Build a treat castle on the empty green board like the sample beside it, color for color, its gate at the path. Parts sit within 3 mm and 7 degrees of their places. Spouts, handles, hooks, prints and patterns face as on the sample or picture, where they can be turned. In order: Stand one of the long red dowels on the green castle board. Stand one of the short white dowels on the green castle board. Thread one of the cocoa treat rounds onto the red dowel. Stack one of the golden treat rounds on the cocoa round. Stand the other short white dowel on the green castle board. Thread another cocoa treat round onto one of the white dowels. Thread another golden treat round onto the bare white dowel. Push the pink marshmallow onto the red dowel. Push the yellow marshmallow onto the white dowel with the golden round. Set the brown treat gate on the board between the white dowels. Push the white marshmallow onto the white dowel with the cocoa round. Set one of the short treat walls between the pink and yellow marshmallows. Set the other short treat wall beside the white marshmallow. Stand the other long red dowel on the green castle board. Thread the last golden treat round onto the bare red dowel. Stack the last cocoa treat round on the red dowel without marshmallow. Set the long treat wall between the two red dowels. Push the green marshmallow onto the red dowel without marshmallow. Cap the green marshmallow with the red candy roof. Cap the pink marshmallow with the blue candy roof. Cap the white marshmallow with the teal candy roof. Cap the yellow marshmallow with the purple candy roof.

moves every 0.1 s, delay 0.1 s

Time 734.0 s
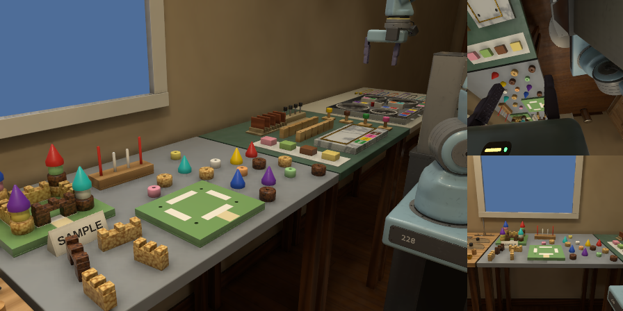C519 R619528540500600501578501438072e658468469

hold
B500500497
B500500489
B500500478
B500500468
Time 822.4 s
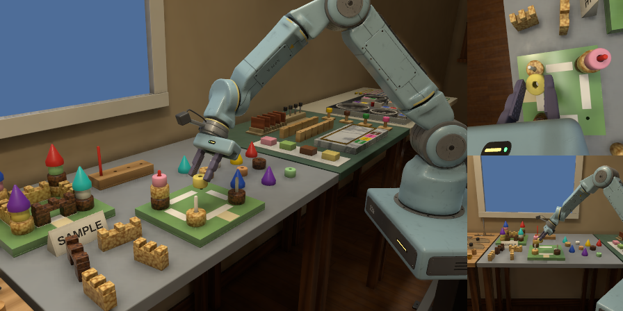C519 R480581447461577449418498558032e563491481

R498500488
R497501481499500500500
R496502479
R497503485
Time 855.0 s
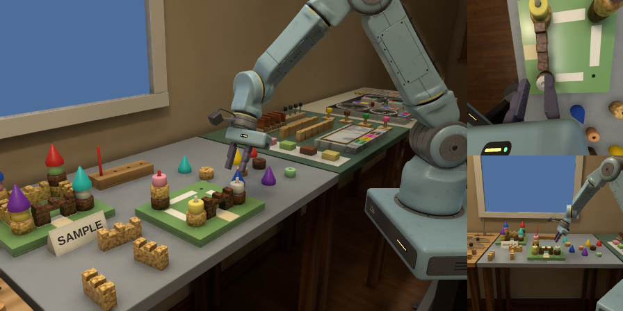C519 R498581459476589461413498549033e573483474

R482504469508486496500
R481507470509485496500
R483506471509484497500
R484506473509485497500
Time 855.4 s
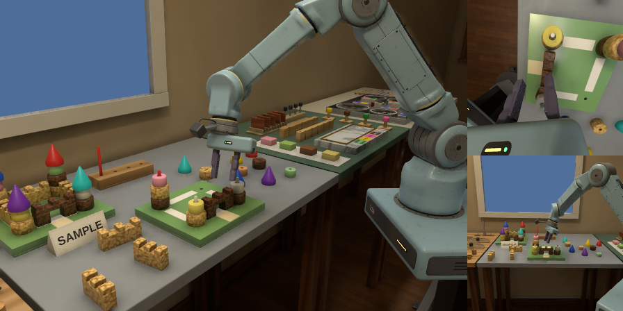C519 R491583446490595469404498528033e565490464

R485506476509485498500
R486506477510485499500
R487505479510484499500
R487505480510484499500
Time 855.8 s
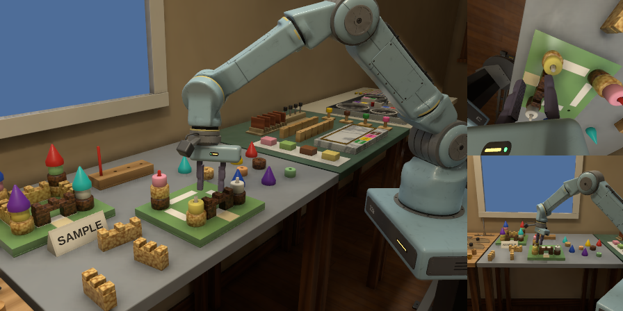C519 R485585437497598481400499508033e560497456

R487505481510485500500
R487504481510485501500
R488504483509484502500
R488504484509484502500
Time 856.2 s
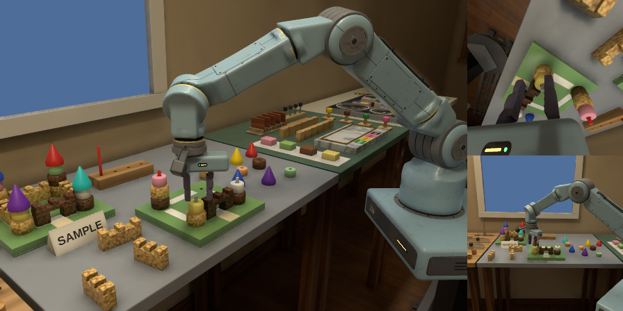C519 R479587428500600497402499481033e554508446

R489503485510485503500
R489504485510485503500
R489503486509485504500
R488503486509485504500
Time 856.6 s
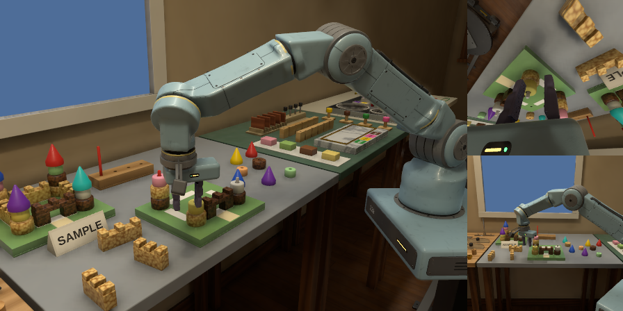C519 R475588422495599510408499461033e552513440

R489503486508484505500
R489503487508484505500
R489502487508485506500
R489503485508485507500
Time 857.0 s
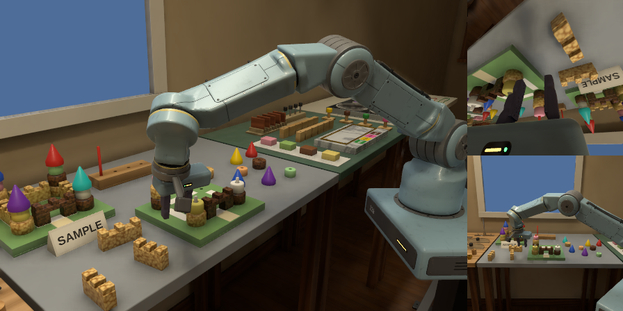C519 R469589415483596521421500438033e552520432

R489503485508484507500
R489502486507484507500
R489503486506485507500
R489505486506486508500
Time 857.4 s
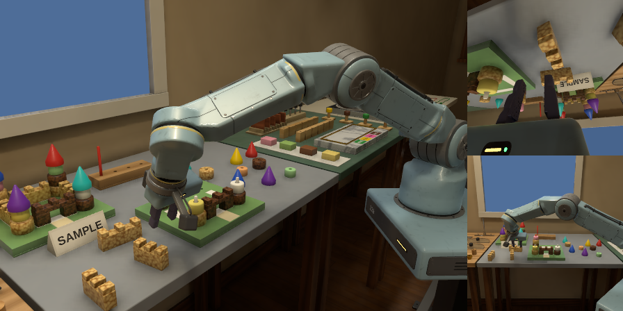C519 R464591409468591525438500422033e553523427

R490505486505486508500
R493505491503490505500
R496504496502495503500
hold
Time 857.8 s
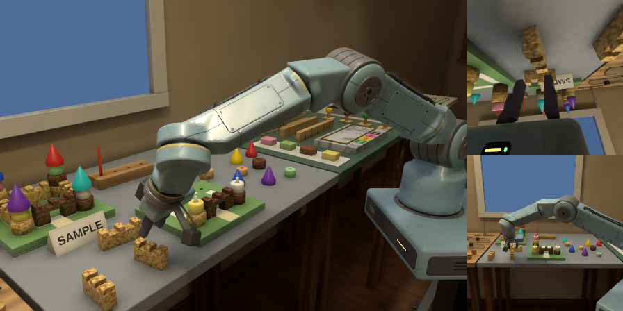C519 R461592405457587525450500413033e554524424

R500501499
hold
hold
hold
R500505500
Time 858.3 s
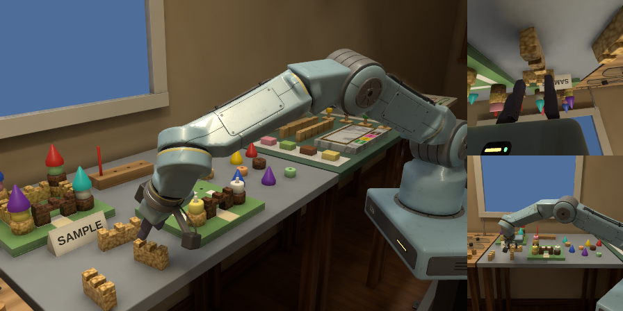C519 R461593405456586525451500413033e555525424

R499511499
R499519498
R500522498500499500500
R500519500
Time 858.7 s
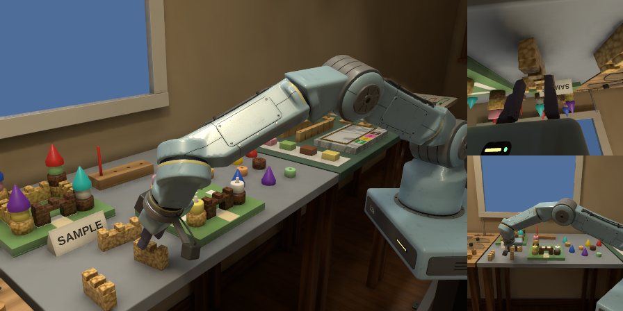C519 R461600404456587525451500413033e553529423

R501513502500500500485
R501506502
R501502501
hold
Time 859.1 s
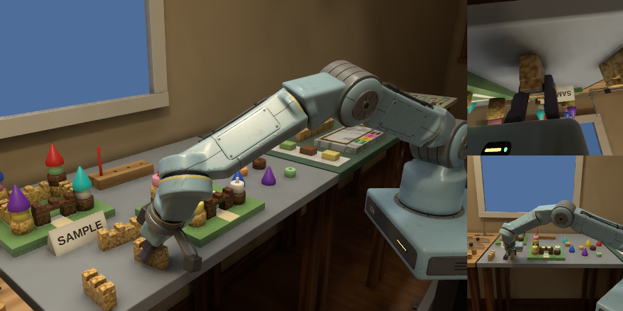C519 R461604405456586525451500413021e553530422

hold
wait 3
R500494501
R500486503
R502476512500502500500
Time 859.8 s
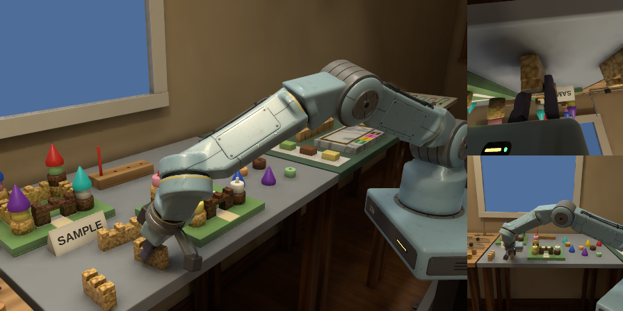C519 R461603405456587525451500413020e553529422

R504471522500505500500
R505469531500507501500
R506470537500507501500
R507471542500507501500
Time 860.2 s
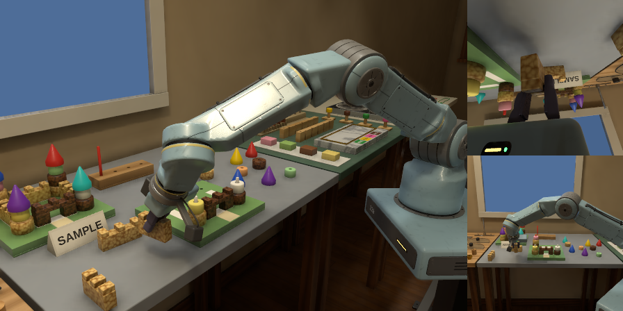C519 R463590416457586528445500417020e557516428

R507473543501506500500
R507474543501504500500
R507474542500502500500
R506478536
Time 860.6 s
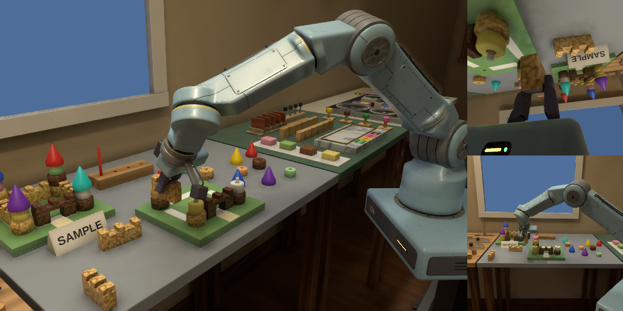C519 R465579432459586531439500421020e561506434

R505485528500501500500
R503493518
R502498510
hold
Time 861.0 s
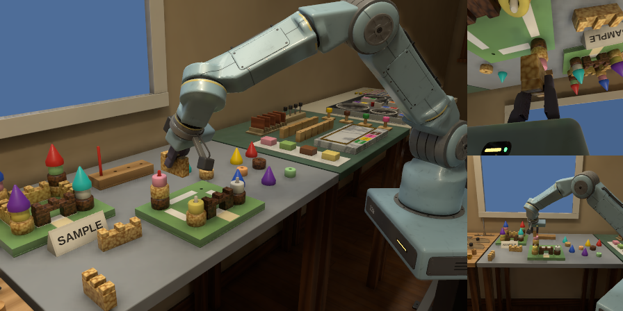C519 R468572445459586532438499422020e564499441

hold
hold
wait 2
R500506500
R499514500500500499500
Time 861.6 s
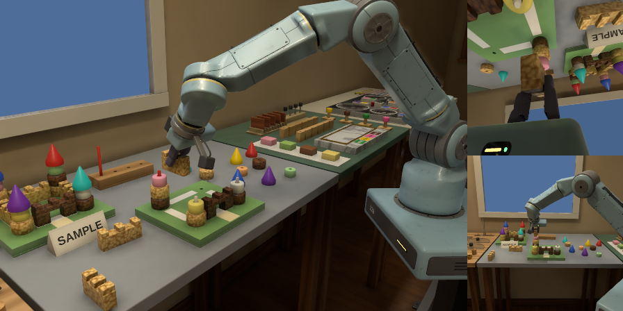C519 R468572446459586532438499422020e564499442

R499522499
R500527499500500499500
R501526499
R500523500
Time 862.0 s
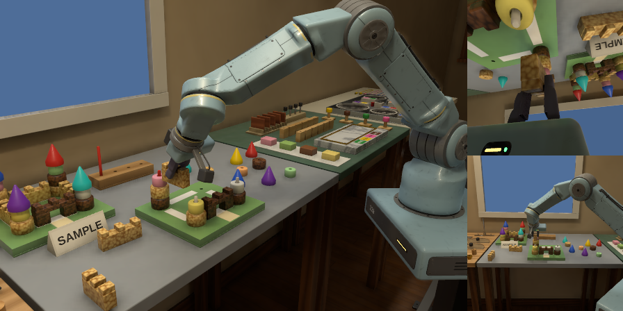C519 R468581445461586532438500422020e561502440

R500522500
R500522500
R500521500
R500520500
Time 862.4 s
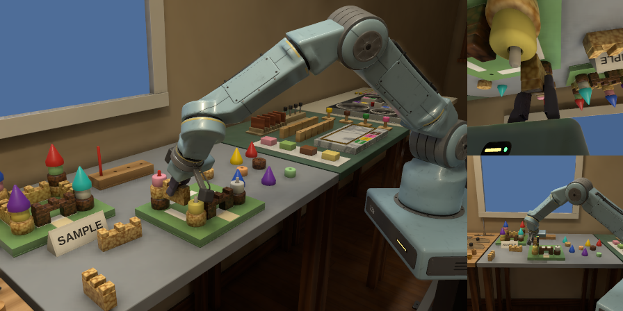C519 R468591445461586532438500422020e558507438

R501517500
R501512499
R500506500
hold
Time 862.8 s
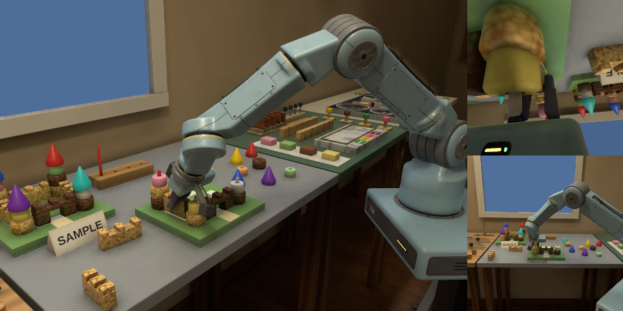C519 R468598445461586532438500422020e556510437

R500501500
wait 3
R499500500500500500511
hold
hold
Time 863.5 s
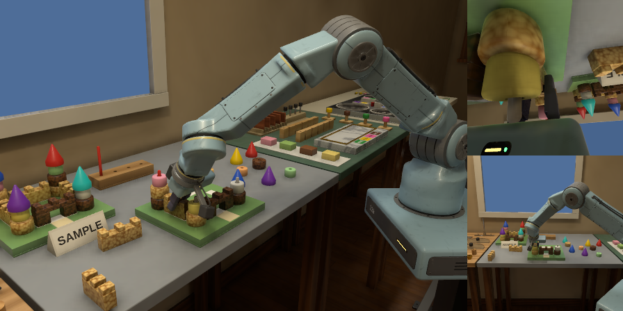C519 R468599445461586532438500422022e556511437

hold
hold
R499499499
R499497498
R499491498
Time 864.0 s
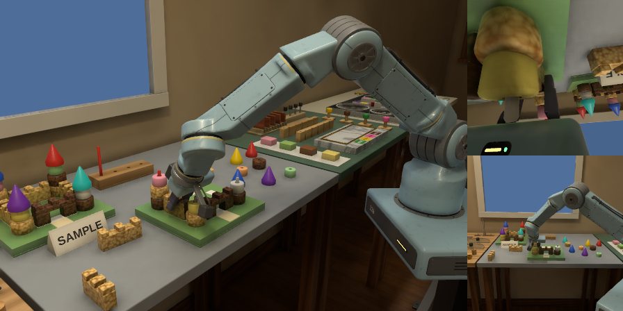C519 R467598445461586532438500422031e556511437

R499485498
R499479496500499500500
R498477491499497499519
R495482479498492498500
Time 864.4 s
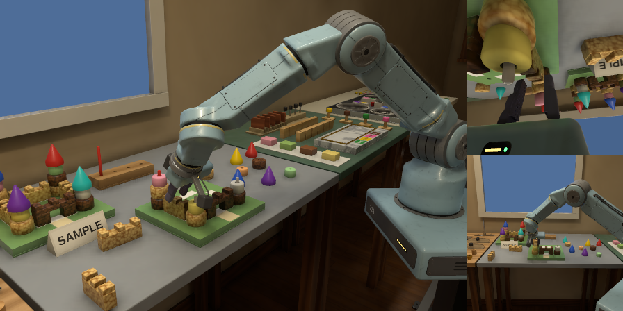C519 R467591443460586531439500421031e557508437

R492490467498488497500
R491498463498485496500
R492502466497483495500
R493503471497482494500
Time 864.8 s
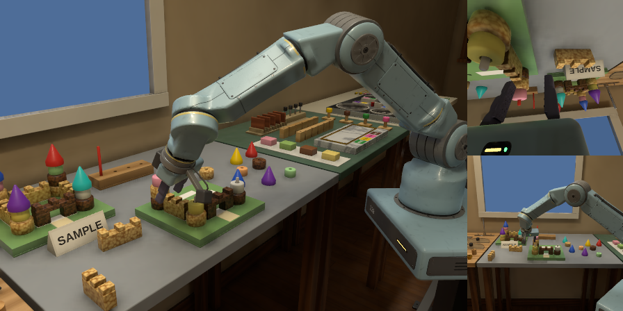C519 R463588428461590519458501409050e555509439

R495502476498482495500
R496502479498482495500
R497502483498482494500
R497501484499482494500
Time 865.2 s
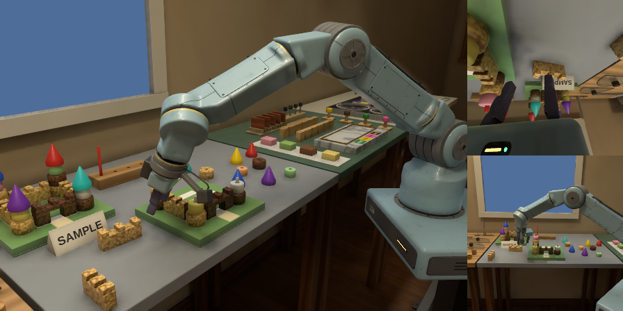C519 R462589419464593508481501402050e552512442

R498501486499482494500
R498502487499482494500
R498501488500482494500
R499501488501482494500
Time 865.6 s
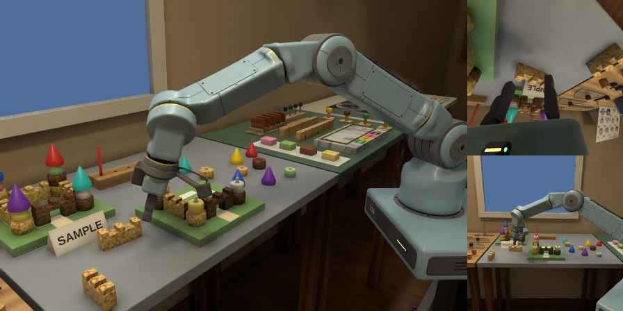C519 R460589414472596498508500400050e547517446

R499501488501481494500
R498502490501482495500
R499501491501482495500
R502501492502482495500
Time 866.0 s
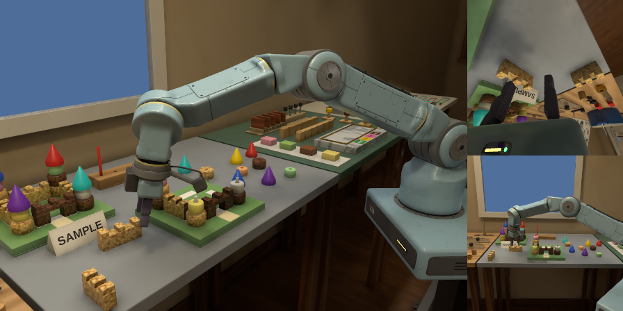C519 R460590409482598494535501406050e543525446

R504501495503482495500
R507501496503482495500
R510501497503482495500
R511501498503482495500
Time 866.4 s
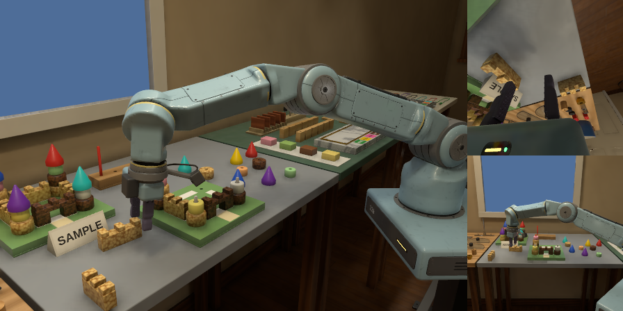C519 R462590407491599494559501419050e541532444

R511500498504482495500
R511500499505482496500
R511500499505482496500
R510501500504482497500
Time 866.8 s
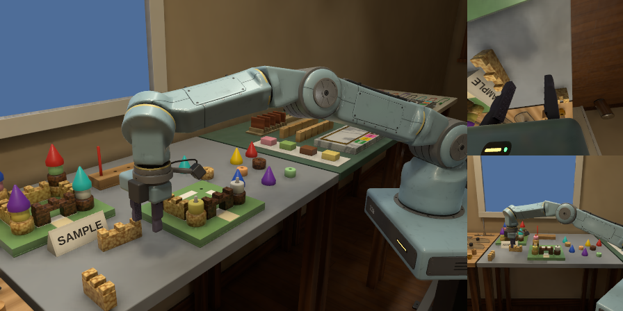C519 R467590406499600500579501438050e541533442

R508501500505482497500
R508500500505482497500
R507501500505482498500
R506501501506482498500
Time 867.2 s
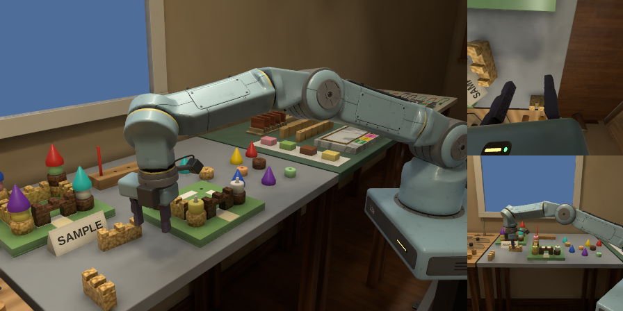C519 R471591406503600508594500465050e542533439

R504500500506482498500
R503500499506482499500
R502500499506482499500
R501500498506482500500
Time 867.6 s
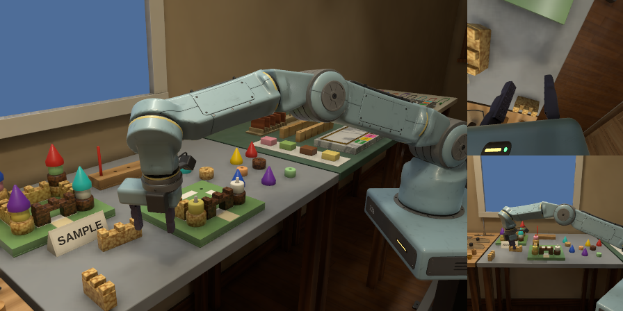C519 R473591406501598518600500492050e543534436

R499501498506482500500
R498500498506483500500
R497501496505482501500
R496501495505482501500
